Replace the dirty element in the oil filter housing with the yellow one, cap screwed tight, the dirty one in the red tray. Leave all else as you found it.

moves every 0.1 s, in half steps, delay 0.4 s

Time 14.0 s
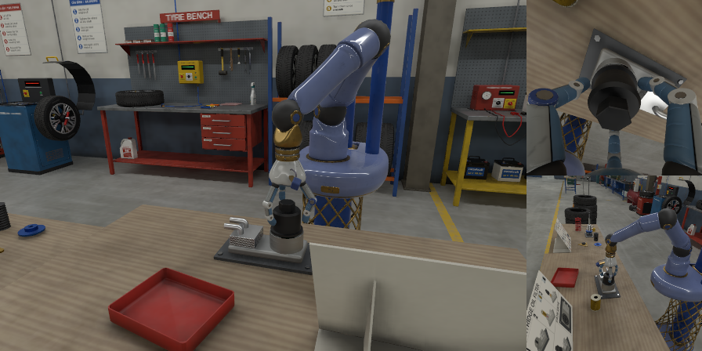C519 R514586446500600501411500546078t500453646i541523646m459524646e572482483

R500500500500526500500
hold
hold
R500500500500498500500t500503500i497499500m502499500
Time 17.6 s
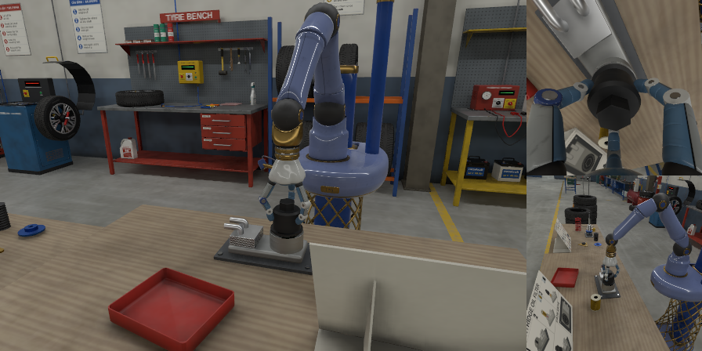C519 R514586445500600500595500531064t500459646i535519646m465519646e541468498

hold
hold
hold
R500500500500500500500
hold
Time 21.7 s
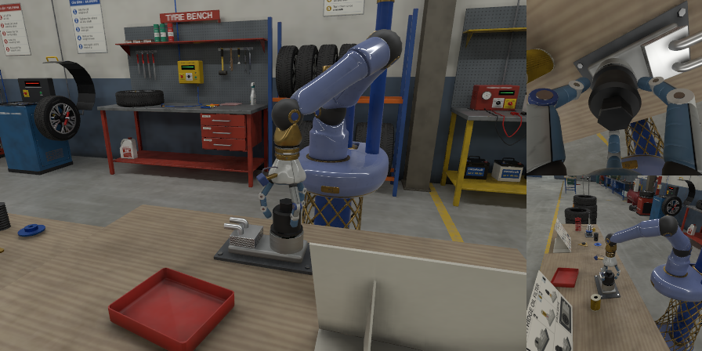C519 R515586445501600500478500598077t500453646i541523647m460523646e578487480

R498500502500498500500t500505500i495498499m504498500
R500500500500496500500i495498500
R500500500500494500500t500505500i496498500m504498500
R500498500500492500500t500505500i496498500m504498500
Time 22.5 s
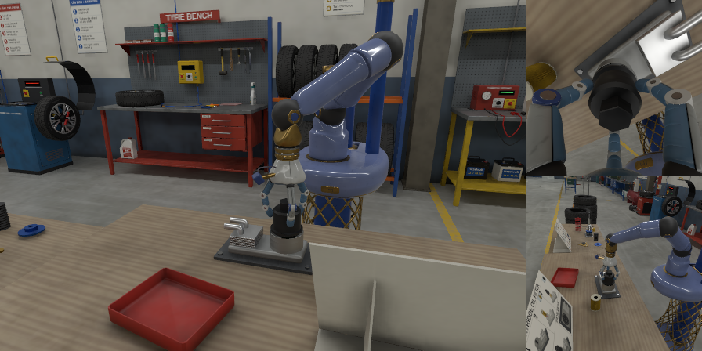C519 R514586445501600500485500599069t500458646i536521646m463521646e578488480

R500498500500388500500t500513496i481488494m520490494
R500498500500380500500t500510497i484491495m517492495
R498498500500380500500t500508498i487492497m515494497
R498498500500380500500t500507498i488493497m513495497
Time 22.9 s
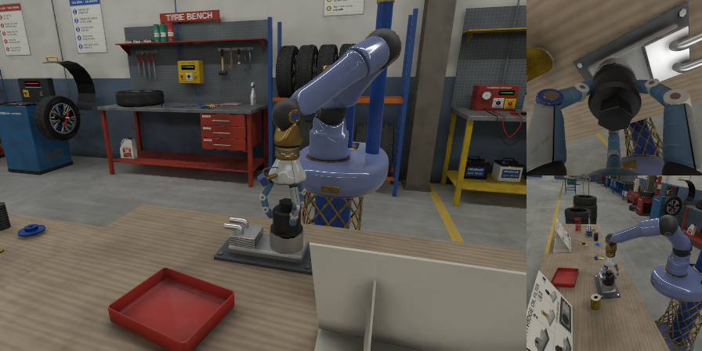C519 R515586446500600500461500592063t500462646i534520646m464519646e577487480

R500498500500378500500i489494497e468478516
R500500500502378500500
R500500500502380500500t500510498i487493497m515495497
R500498500500380498500t500511498i486492496m516494496
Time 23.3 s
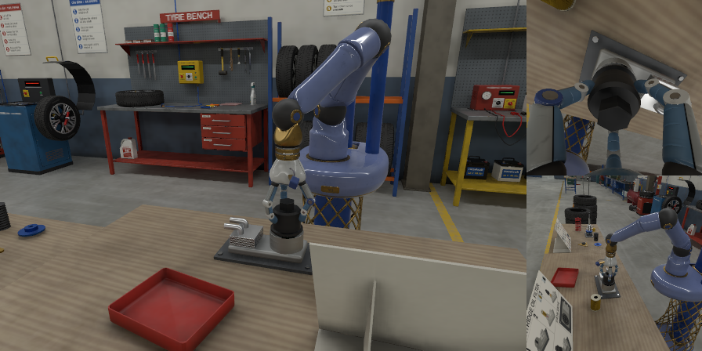C519 R515586446500600500405500530064t500461646i534520646m464519646e571481484

R500500500500380498500
R500500500500380498500e466486516
R500500500500378500500
R500500500500380500500
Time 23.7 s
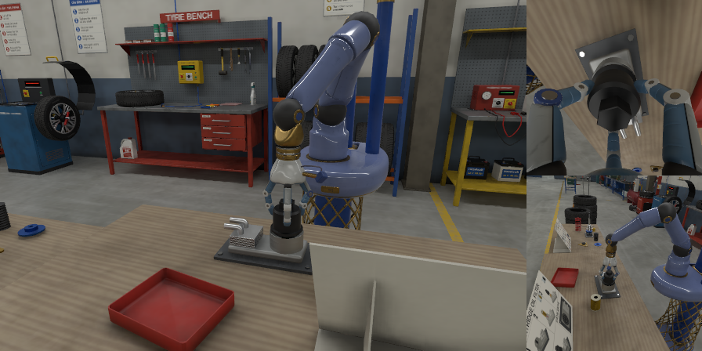C519 R515586446499600501416500446064t500460646i534520646m464519646e565476487

R500500500500378498500t500510498i487493497m515495497
R500500498500378498500
R500500498500378498500e469492511
R502500500500380500500
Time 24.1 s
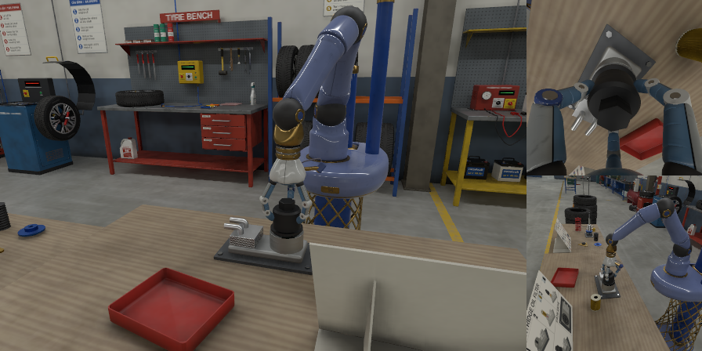C519 R514586446499600500488500401064t500460646i534519646m464519646e557472491

R502500500500380500500t500509498i486494497m513495497
R502500500500378498500
R502500500500380498500
R502500500500380498500
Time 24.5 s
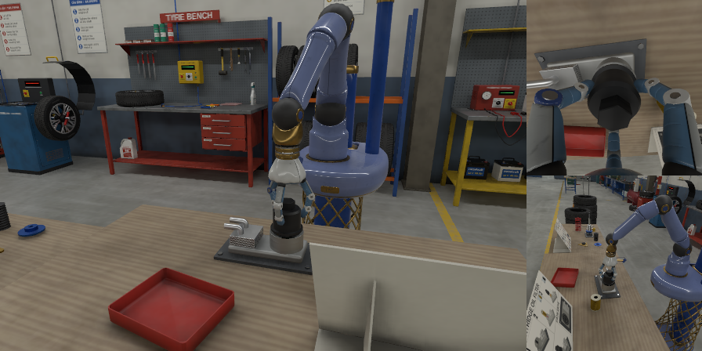C519 R514585446500600500568500427064t500460646i535519646m465519646e550470495

R502500500500408498500
R502500500500456498500
Re504500499
R502502500500500500500
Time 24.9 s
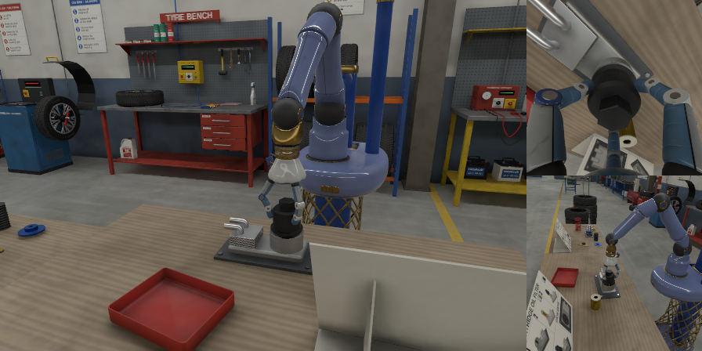C519 R514585446500600500600500506064t500460646i535519646m465519646e543468498

hold
R500500500500500500500
hold
hold
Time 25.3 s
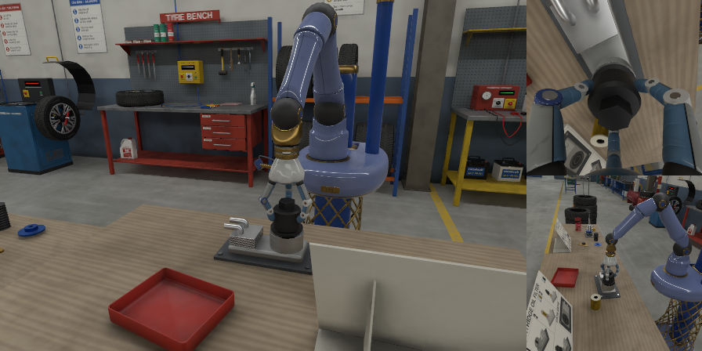C519 R514585446500600500593500536064t500460646i535519646m465519646e540468499

hold
hold
R500500500500500500500
hold
Ri485495496
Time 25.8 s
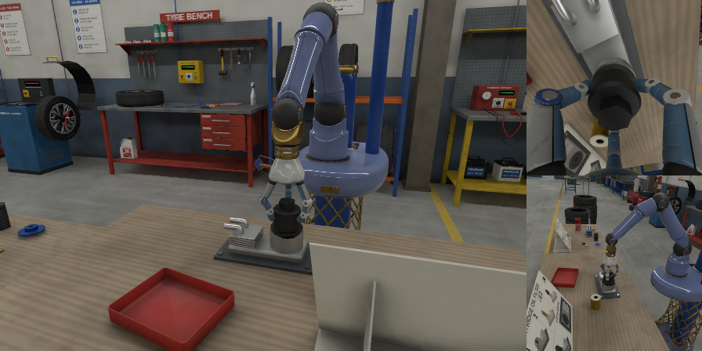C519 R514585446500600500593500537064t500460646i535519646m465519646e540468499

hold
Rt500506499i490496498m508496498
R502500500500504500500t500501500i498499500m502499500
R504500499500508500500t500499500i501500500m499500500
R502502500500508500500t500499500i501501500m499501500
R502502500500510498500t500498500i501502500m498501500
R500500500500516500500t500498500i501502500m498501500
R500500500500534500500t500495500i504503500m496502500
R500500500500570500500i503503500m497503500
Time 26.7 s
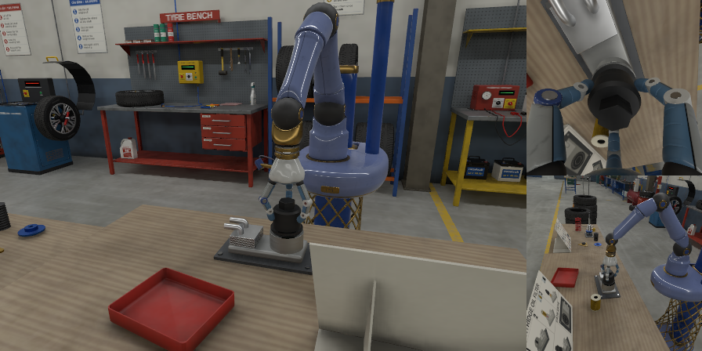C519 R514585445500600500594500534066t500459646i537519647m464520646e540468499

R498500500500604500500m497502500
R500498500502618502500
R500498500502622502500
R500500498500620502500e537508481
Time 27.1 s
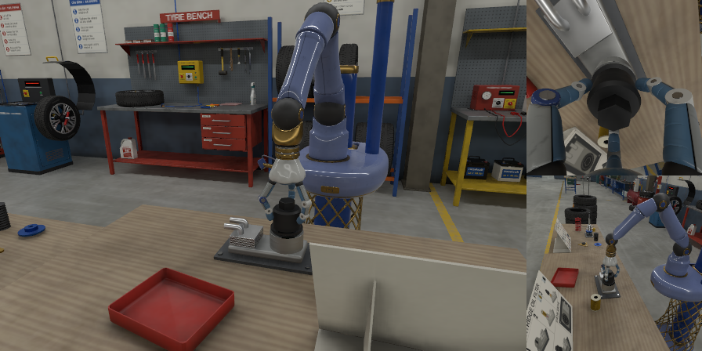C519 R514585445500600500598500520072t500456646i538521647m462521646e541468498

R500500500500620502500
R500500500500620500500
R498500500500620500500
R498500500500620500500e537514481
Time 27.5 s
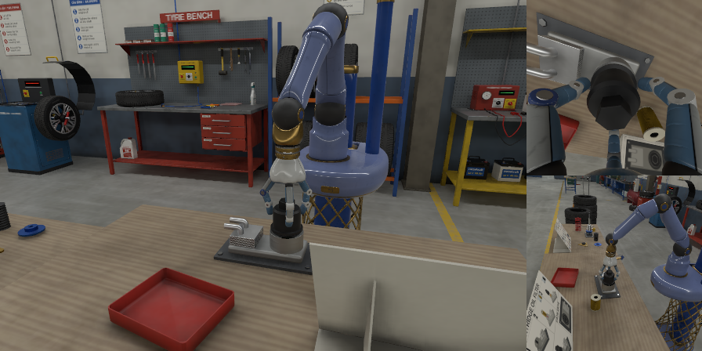C519 R514585445500600500583500444077t500453646i540523647m459523646e547469496

R500500498500620502500
R500500500500620502500
R500498500500620500500
R500498500500620500500
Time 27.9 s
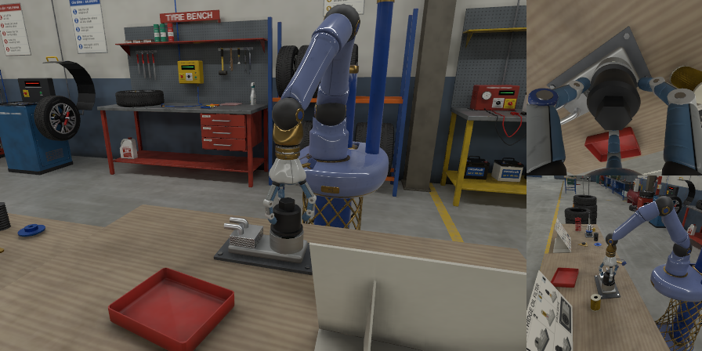C519 R514585446500600500499500400078t500453646i540524647m459523646e556471491

R500500500500622502500
R500500500500620502500e539526479
R498500500500620500500
R500500500498620500500
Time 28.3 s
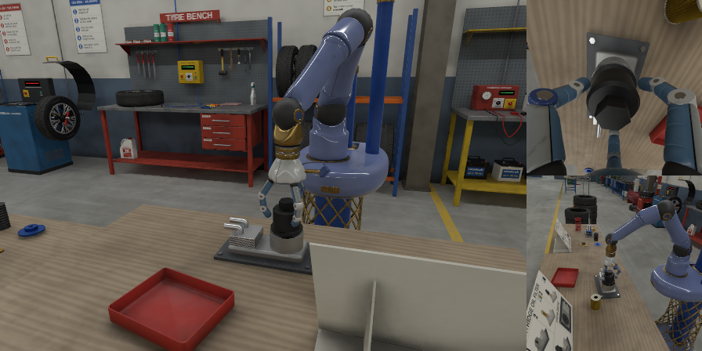C519 R514585445500600500430500428078t500453646i540524647m459523646e561474489

R500500500500622500500e535530482
R500500500500620500500
R500500498500620502500
R498500500500620502500
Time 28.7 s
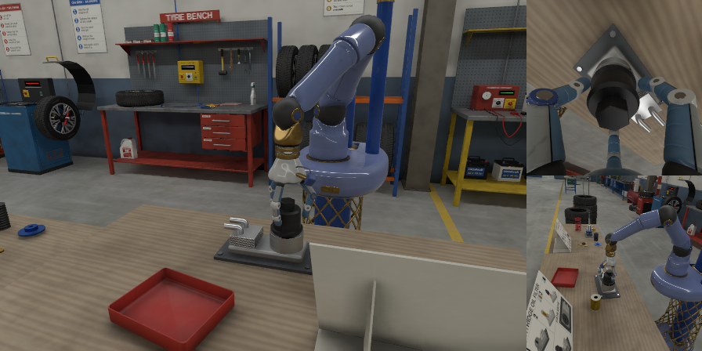C519 R514585445500600501400500508078t500453646i540524647m459523646e569479485

R500500500500606500500e528530485
R500500502500562500500
hold
hold
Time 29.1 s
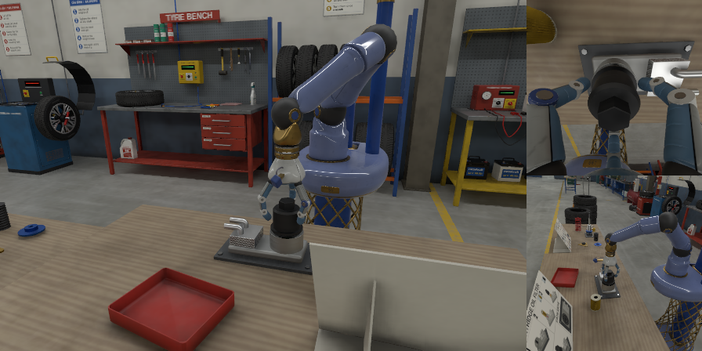C519 R514585445501600500442500582078t500453646i540524647m459523646e575485481

R500500500
Rt500504500i497498500m504499500
R500500500500496500500t500509500i496497500m505498500
R500500500500494500500t500505500i496497500
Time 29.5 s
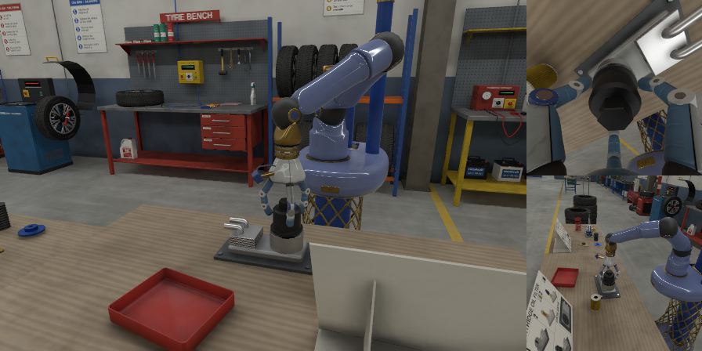C519 R514585445501600500488500599078t500453646i540524647m459523646e579489479

R500500500500494500500t500505500i496498500m504498500
R500500500500492500500t500504500i496498500m499500500
R500498500500484500500i496498500
R500498500500466500500t500508499i489494498m512494498
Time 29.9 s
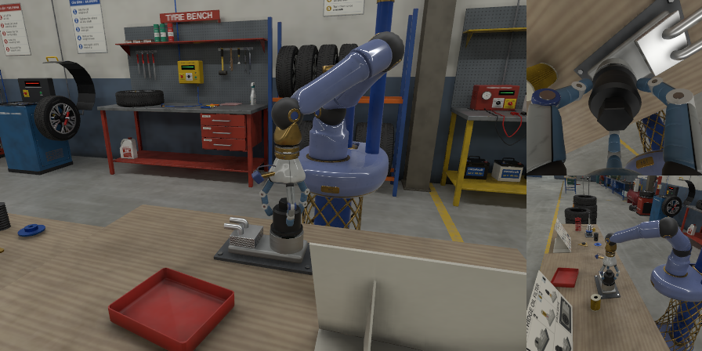C519 R514585445500600500487500599070t500459646i538522647m462522646e579489479

R500498500500430500500t500519494i476485491m528485491
R500498502500398500500t500528489i465479483m538479483
R498498502500382500500t500526490i469481485m534481485e472470517
R498498502500378500500t500523492i472483488m530483488
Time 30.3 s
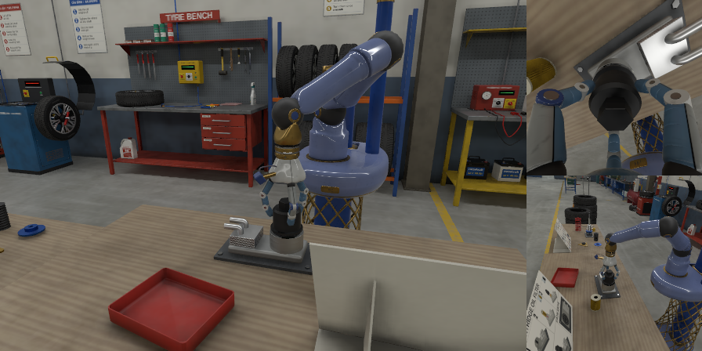C519 R514585445500600500477500597067t500461647i535521647m461522646e579488480

R498498500500378500500t500521493i475485490m528485490
R498496500500378498500t500520494i476486491m526486491
R498496500500378500500t500520494i477487491e466476516
R498498500500380500500
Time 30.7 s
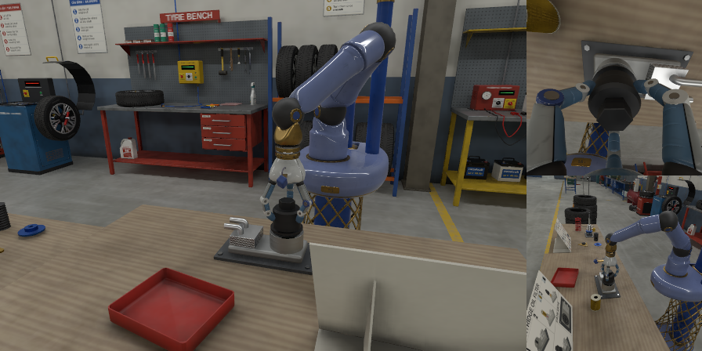C519 R515585445500600500418500558062t500462646i533519646m464520646e574483482

R498496500500380500500t500520494i477488492m526487492
R496496501500380498500
R496498499500380498500m525487492
R498496498500380500500e468486516
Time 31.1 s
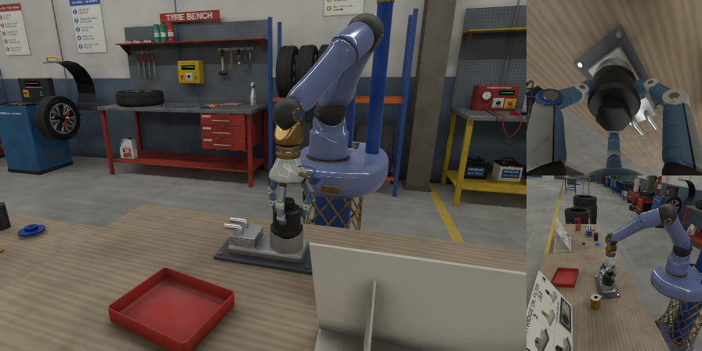C519 R515585445500600500407500463063t500461646i534519646m464520646e566476487

R498496498500378500500
R498496498500378498500
R498496498500378498500
R497496496500378500500e470492513
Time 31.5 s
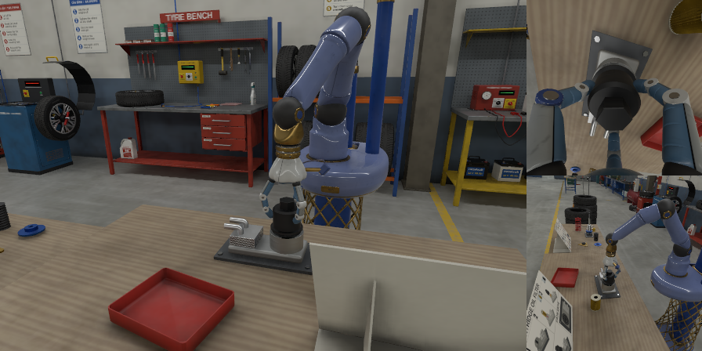C519 R515585446500600500458500409063t500461646i534518646m464520646e559472490

R499496496500380500500
R499496496500380498500
R500496498500378498500t500519494m523487492
R502496498500380498500e472496513
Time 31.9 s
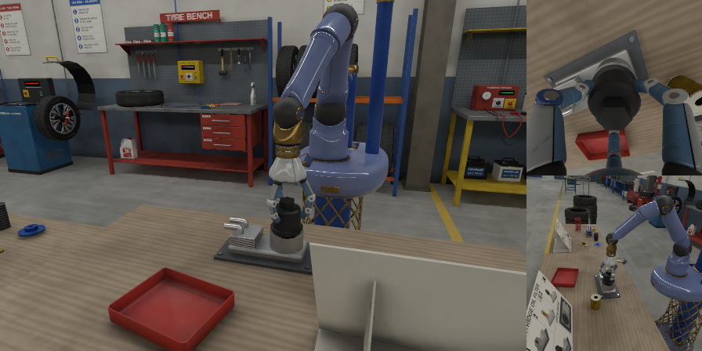C519 R514585446499600500544500410063t500461646i534518646m465520646e552470494

R502496498500382498500
R502498498498394498500
R502498498498438498500t500520494i475489491m523486492
R502498500500478500500
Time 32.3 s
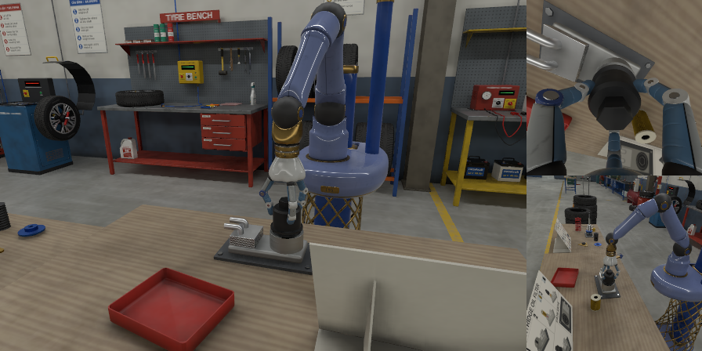C519 R514584446500600500597500476063t500461646i534518646m465520646e545468497

hold
hold
R502476500
R502448500500502498500
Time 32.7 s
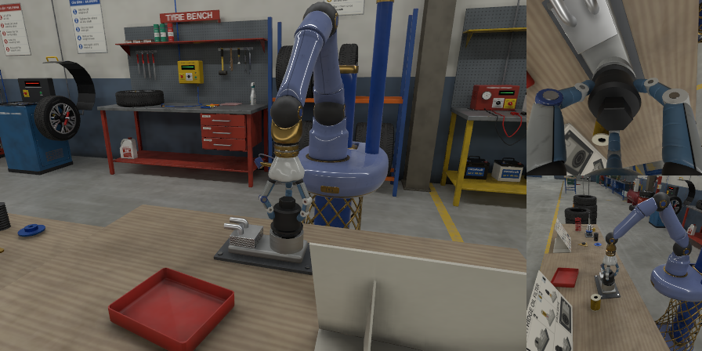C519 R514584445500600500594500535063t500461646i534519646m465520646e540468499

R502424500500516500500
R506418501500538500500
R536432506500570500500
R569456512502596500500m524485491
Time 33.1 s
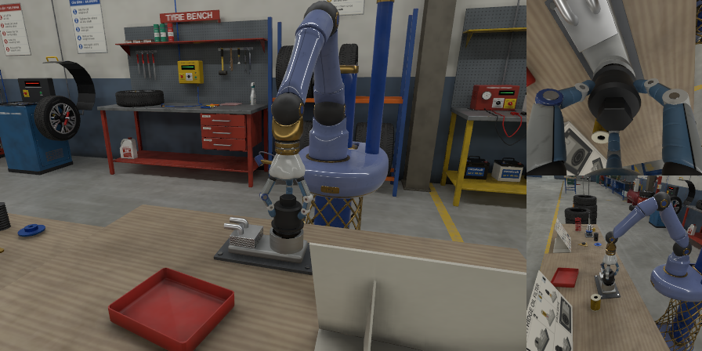C519 R514579445500600500594500535063t500461646i534519646m464520646e541466502

R598484518502608500500
R613504521502612500500
R620512524502614500500
R616516525502614500500
